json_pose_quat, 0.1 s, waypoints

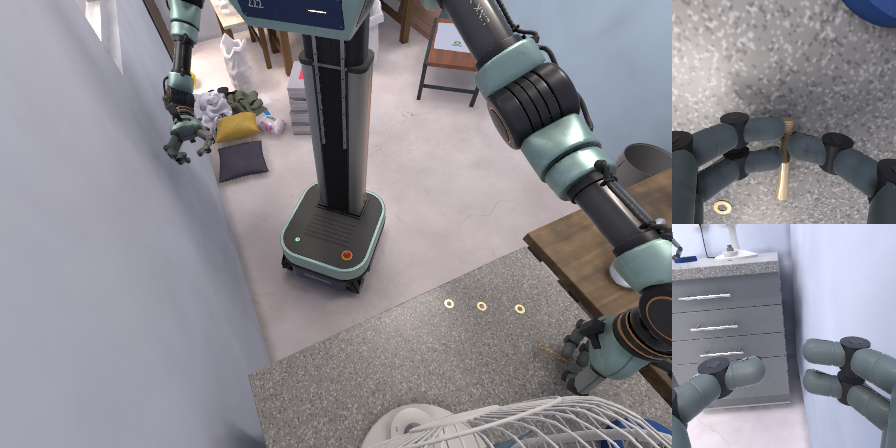R 302 -263 858, 72 68 -11, 69 -73 -3, 23, tips 0 -21 129, 12 20 130, -12 20 130. L 516 650 890, 4 1 -100, 97 -26 4, 2, tips 0 11 129, 12 -8 131, -12 -8 130. Camera 728 348 1455, -50 -23 -84, -36 93 -4
{"right": {"position": [0.302, -0.263, 0.858], "rotation": [0.255, -0.695, -0.267, -0.617], "gripper": 0.023, "thumb": [0.000, -0.021, 0.129], "index": [0.012, 0.020, 0.130], "middle": [-0.012, 0.020, 0.130]}, "left": {"position": [0.516, 0.650, 0.890], "rotation": [0.009, 0.792, 0.610, 0.020], "gripper": 0.002, "thumb": [0.000, 0.011, 0.129], "index": [0.012, -0.008, 0.131], "middle": [-0.012, -0.008, 0.130]}}

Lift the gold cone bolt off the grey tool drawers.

{"right": {"position": [0.301, -0.263, 0.886], "gripper": 0.024}, "left": {"position": [0.515, 0.650, 0.918], "gripper": 0.000, "thumb": [0.000, 0.006, 0.127], "index": [0.012, -0.004, 0.129], "middle": [-0.012, -0.004, 0.128]}}
